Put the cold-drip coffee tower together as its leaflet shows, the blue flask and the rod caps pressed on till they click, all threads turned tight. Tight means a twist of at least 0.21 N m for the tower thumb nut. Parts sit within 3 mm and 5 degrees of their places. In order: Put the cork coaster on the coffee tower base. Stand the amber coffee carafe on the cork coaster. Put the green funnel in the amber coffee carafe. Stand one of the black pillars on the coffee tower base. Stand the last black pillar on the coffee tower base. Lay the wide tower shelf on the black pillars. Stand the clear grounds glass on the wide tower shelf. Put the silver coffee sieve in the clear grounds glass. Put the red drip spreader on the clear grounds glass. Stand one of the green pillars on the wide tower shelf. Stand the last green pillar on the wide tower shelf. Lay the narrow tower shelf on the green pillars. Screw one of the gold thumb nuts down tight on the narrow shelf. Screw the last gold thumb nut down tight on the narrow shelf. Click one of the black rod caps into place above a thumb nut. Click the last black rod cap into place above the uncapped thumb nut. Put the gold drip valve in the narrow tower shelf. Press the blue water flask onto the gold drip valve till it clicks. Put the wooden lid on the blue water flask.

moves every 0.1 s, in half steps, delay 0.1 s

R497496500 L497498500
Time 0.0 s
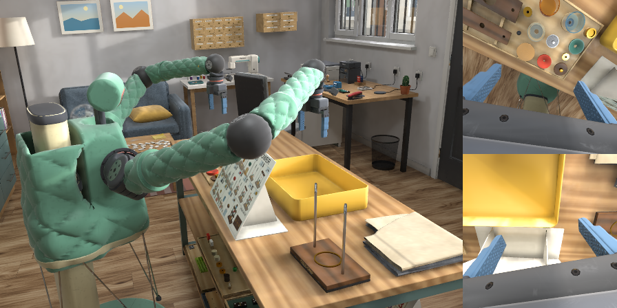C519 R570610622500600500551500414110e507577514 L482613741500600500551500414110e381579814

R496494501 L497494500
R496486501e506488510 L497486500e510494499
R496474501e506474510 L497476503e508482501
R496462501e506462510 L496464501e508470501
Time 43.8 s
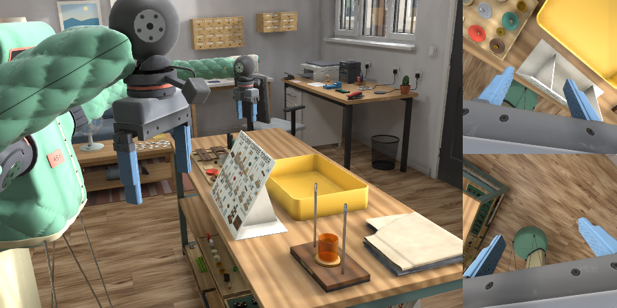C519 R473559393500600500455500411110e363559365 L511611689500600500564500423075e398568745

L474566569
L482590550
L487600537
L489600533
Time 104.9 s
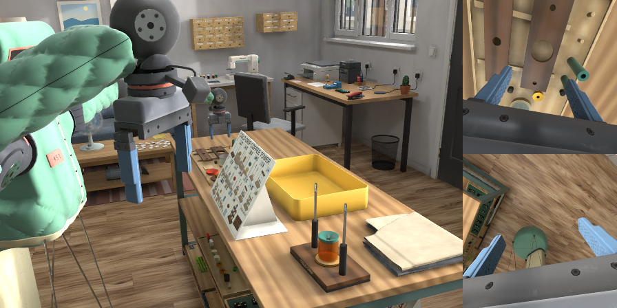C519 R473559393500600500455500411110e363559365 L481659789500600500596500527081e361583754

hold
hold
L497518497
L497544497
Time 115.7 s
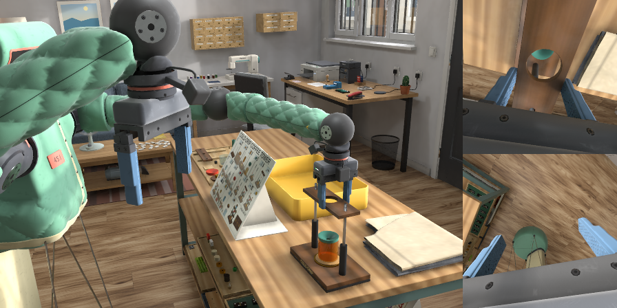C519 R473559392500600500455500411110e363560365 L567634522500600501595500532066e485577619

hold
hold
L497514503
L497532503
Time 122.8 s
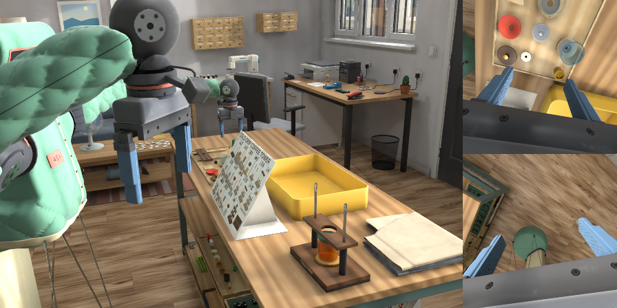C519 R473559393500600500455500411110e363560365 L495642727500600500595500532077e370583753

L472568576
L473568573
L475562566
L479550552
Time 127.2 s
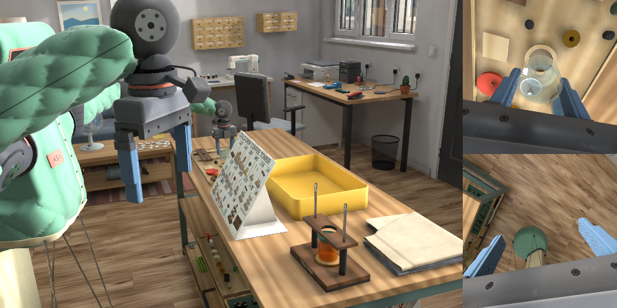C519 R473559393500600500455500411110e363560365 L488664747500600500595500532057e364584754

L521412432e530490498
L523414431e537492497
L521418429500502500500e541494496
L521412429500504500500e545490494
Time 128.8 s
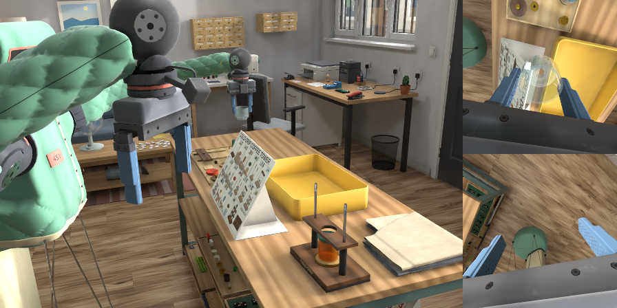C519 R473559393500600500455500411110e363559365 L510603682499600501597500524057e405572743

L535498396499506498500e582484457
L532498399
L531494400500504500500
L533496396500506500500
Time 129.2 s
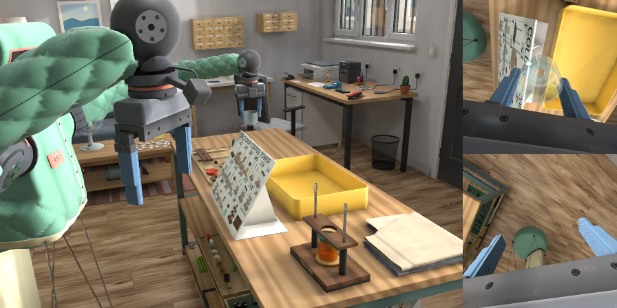C519 R473559392500600500455500411110e363560365 L519603660500600501598500521057e421569733

L534498401499506498500
L534498401499504498500e580492440
L534498401499504498500e579490436
L532498399500506500500e580488427
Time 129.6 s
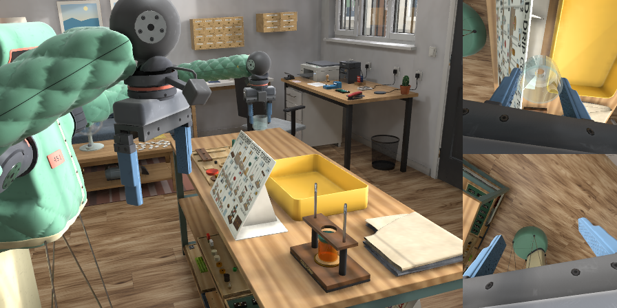C519 R473559392500600500455500411110e362559365 L527602637500600500598500517057e437566721

L533500396500506500500e579494423
L535494399499504498500e575492421
L532494402499504498500
L532498402500504500500
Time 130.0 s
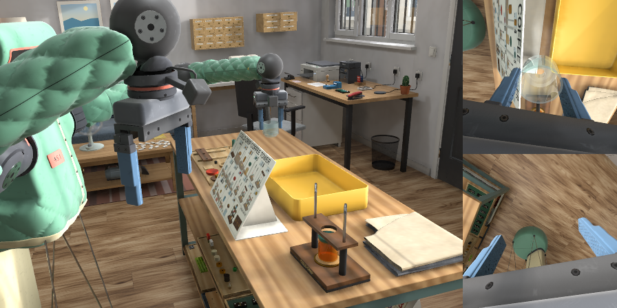C519 R474559392500600500455500411110e363560365 L535603615500600500599500514057e452564706

L532498399500506500500
L534498401499506498500
L534498398499504498500
L532498399499504498500
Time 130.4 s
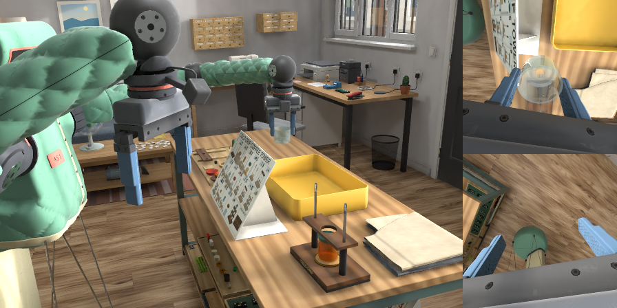C519 R473559392500600500455500411110e362559365 L542603592500600500600500510057e464563688

L532500399499506498500e554496397
L532506399
L532512402500504500500
L532518402500506500500
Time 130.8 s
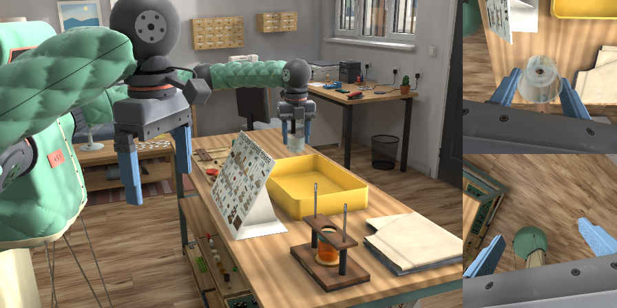C519 R473559392500600500455500411110e362559365 L550604570499600500600501507057e474563668

L534520401
L534522401500504497500
L532522402
L530526406
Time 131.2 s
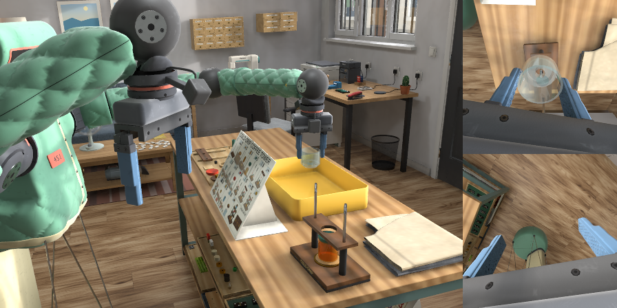C519 R473559392500600500455500411110e362559365 L558609548499600501600501503057e481565645

L526548423
L519570439
L513586460
L508594472
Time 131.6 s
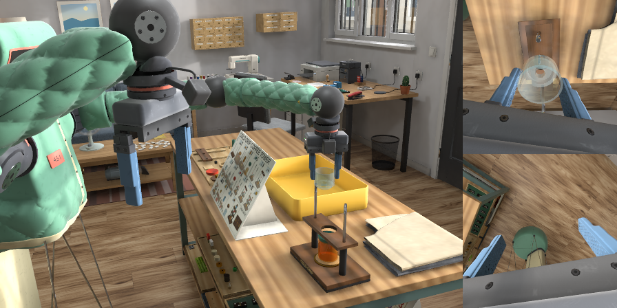C519 R473559392500600500455500411110e363559365 L563622531499600501600501503057e484572630

L506582485499500498500
L502566487
L499544493
L499530498
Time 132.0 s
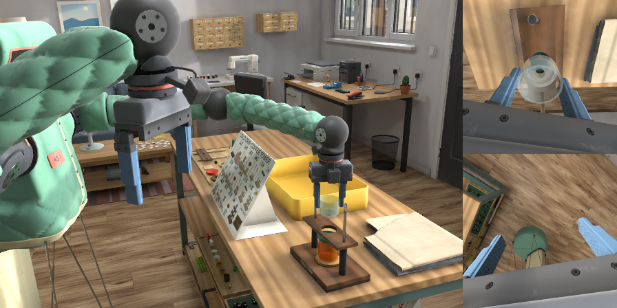C519 R473559392500600500455500411110e362559365 L565639527500600500600500503057e484580626

L498520501
L498514501
L498506501
hold
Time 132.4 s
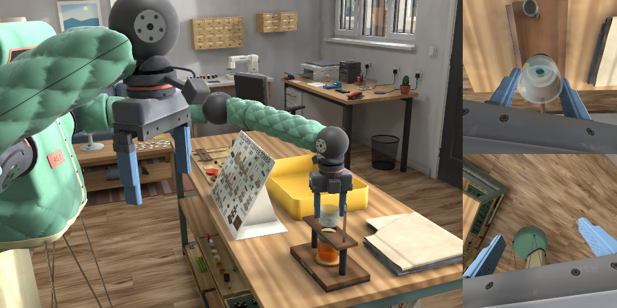C519 R473559392500600500455500411110e362559365 L565644526500600500600500503057e485582626

hold
hold
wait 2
L497496505
hold
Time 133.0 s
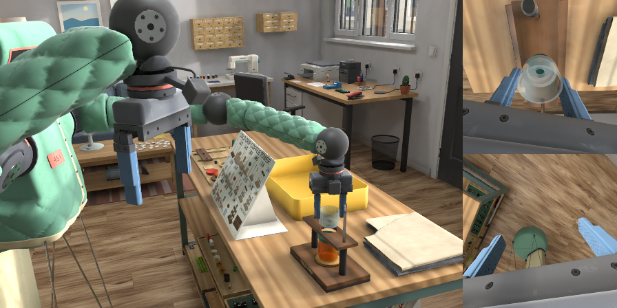C519 R473559392500600500455500411110e363559365 L565644527500600500600500503057e484582626

hold
hold
L497502503
L497508503
L497512503
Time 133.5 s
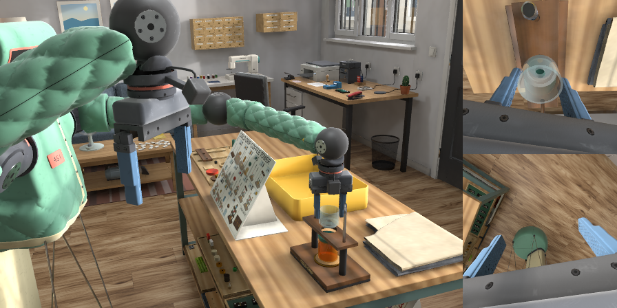C519 R473559392500600500455500411110e362559365 L565645527500600500600500503057e484583626

L498510501
L498508501
L497506503
L496508501
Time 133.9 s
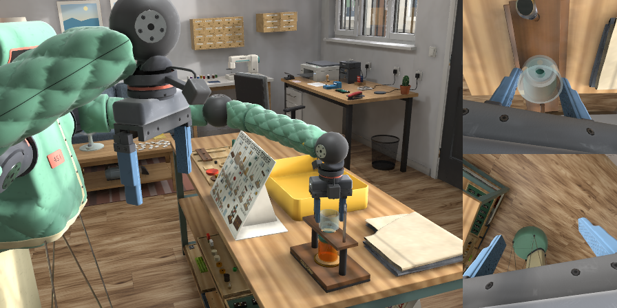C519 R473559392500600500455500411110e363559365 L565648527500600500600500503057e484584626

L497508503
L497504503
hold
hold
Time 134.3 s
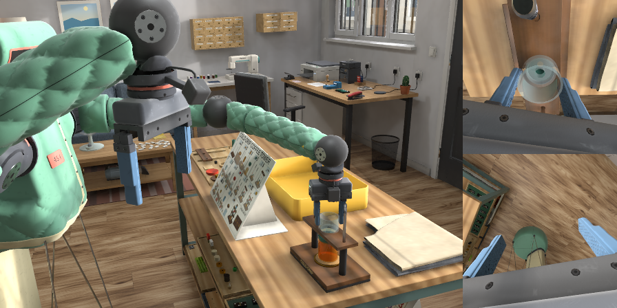C519 R473559392500600500455500411110e362559365 L565650527500600500600500503057e484585626

L497498503500500500511
hold
hold
hold
hold
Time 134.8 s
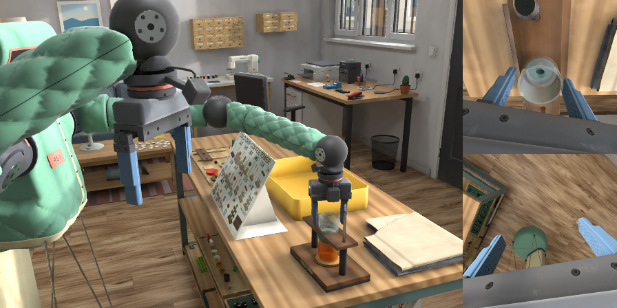C519 R473559392500600500455500411110e363559365 L565650527500600500600500503068e484585626

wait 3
L497470503
L497440505
L493412516
L489400530
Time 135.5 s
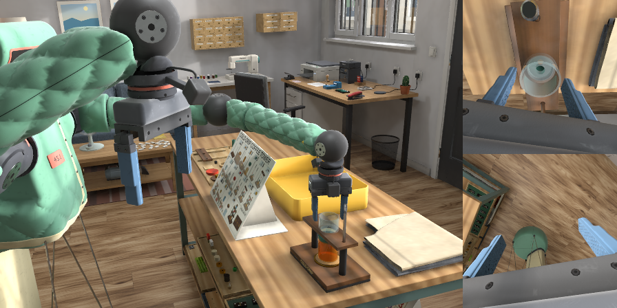C519 R473559392500600500455500411110e363559365 L565642527500600500600500503068e484580628

L483398545
L477406556500500500460
L473424573500500500460
L469442587500500500460e486474570
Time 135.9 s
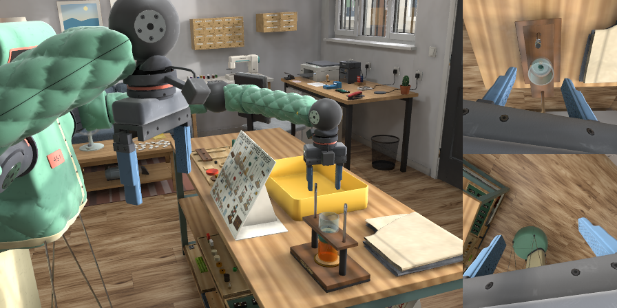C519 R473559392500600500455500411110e363559365 L561621538501600500600499503056e482570642

L465458598500500503479
L462466600500500503500
L462472603
L462472603
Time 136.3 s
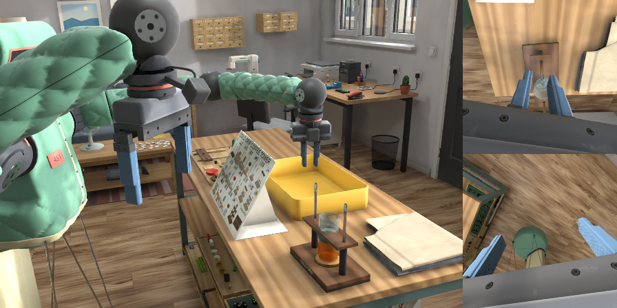C519 R473559392500600500455500411110e362559365 L554613558500600500600500503024e476566663

L460476605
L460484605
L461492606
L461498606e458506577
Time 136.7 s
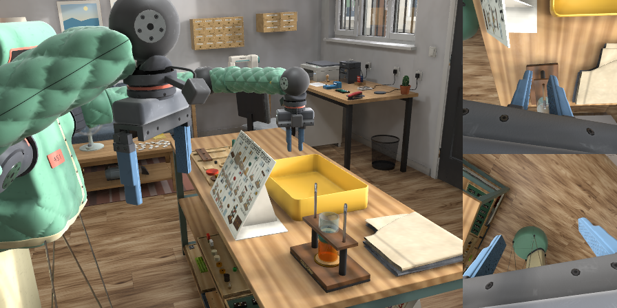C519 R473559392500600500455500411110e362559365 L545609581501600500600499503024e467566684

L460500607e456502574
L460498607
L460496605
L460496607
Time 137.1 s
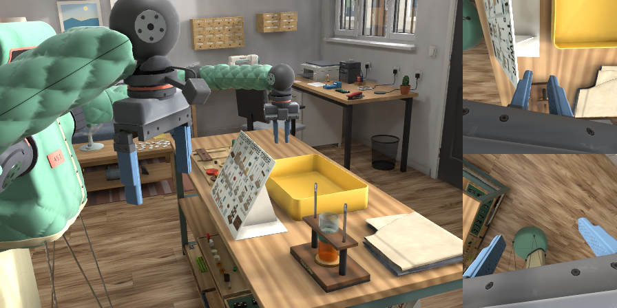C519 R473559392500600500455500411110e362560365 L537609603500600500600500503024e455566703

L460498607
L460498607
L461498606
L461498606e437508559
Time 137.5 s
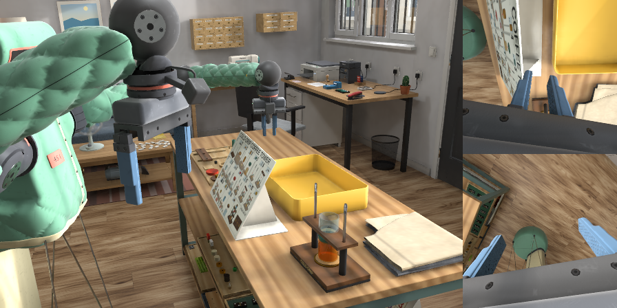C519 R473559392500600500455500411110e362560365 L529609626500600500600500503024e440569719

L461498606e434502556
L461496606
L460498607
L460498607500500500500
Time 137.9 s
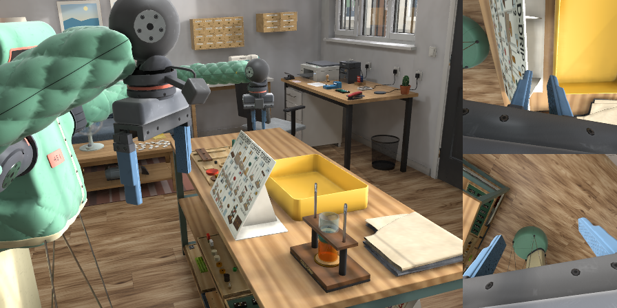C519 R473559392500600500455500411110e363560365 L521609649500600500600500503024e423570732

L461498606
L461498606
L461498606e435510534
L460500605e436508530
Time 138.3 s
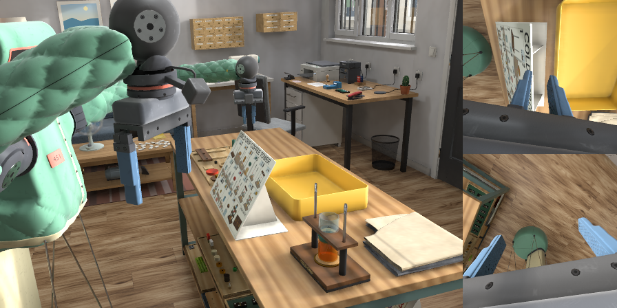C519 R473559393500600500455500411110e363559365 L513609671500600500600500503024e406573742

L462512603e437510527
L462528600e435516526
L467548591e444520521
L471568580e449518517
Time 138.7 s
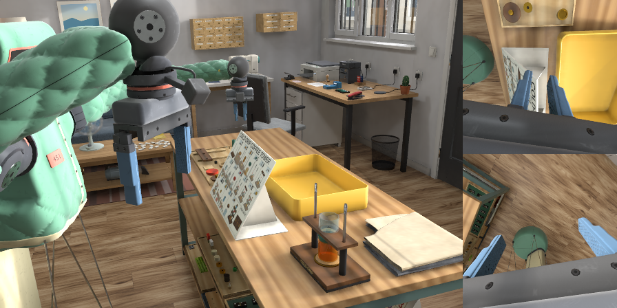C519 R473559392500600500455500411110e363559365 L505613693500600500600500503024e390576748

L473578570
L473578570
L473580570
L472580569
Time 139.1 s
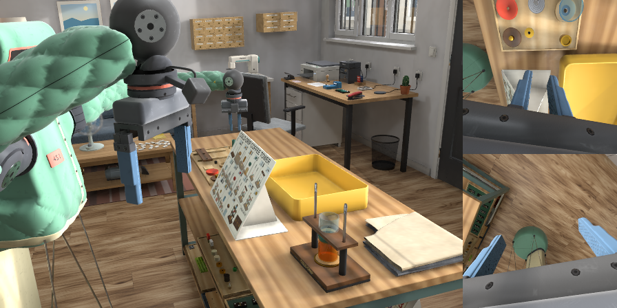C519 R473559393500600500455500411110e363559365 L500631709500600500600500503024e379580751

L473582570
L474580569
L473580567
L475582563
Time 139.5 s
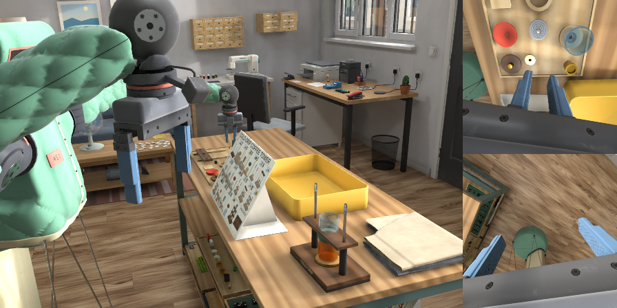C519 R473559393500600500455500411110e363559365 L494649724500600500600500503024e371583753

L480578548
L486570530
L493550514
L497532505
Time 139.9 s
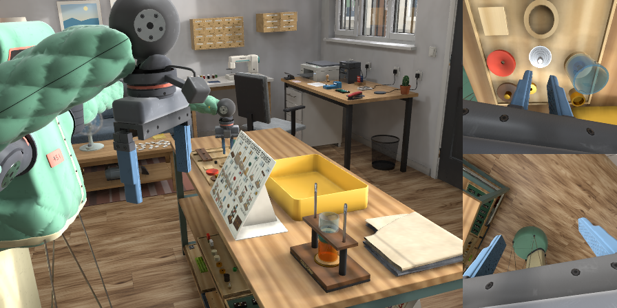C519 R473559393500600500455500411110e363559365 L491665733500600500600500503024e369584753

L498512501
L497502500
hold
hold
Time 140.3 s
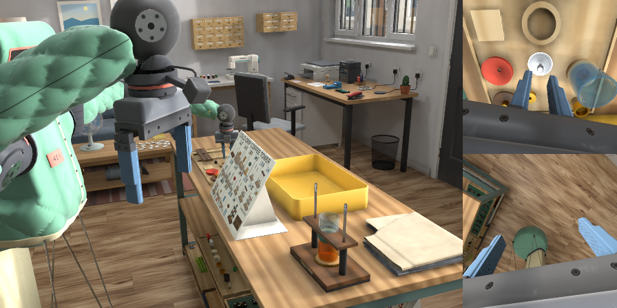C519 R473559393500600500455500411110e363559365 L491668733500600500600500503024e369585753

hold
hold
L500498497
hold
hold
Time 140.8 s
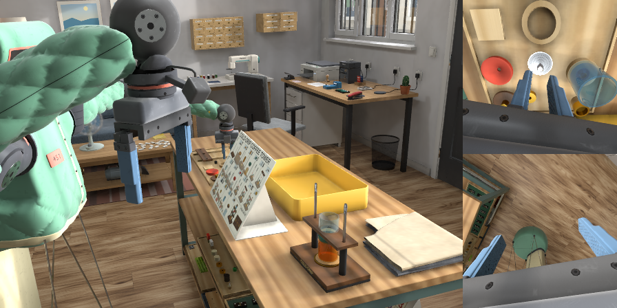C519 R473559393500600500455500411110e363559365 L491669733500600500600500503024e369585753

hold
L499516498
L499536498
L500542500
L498538501
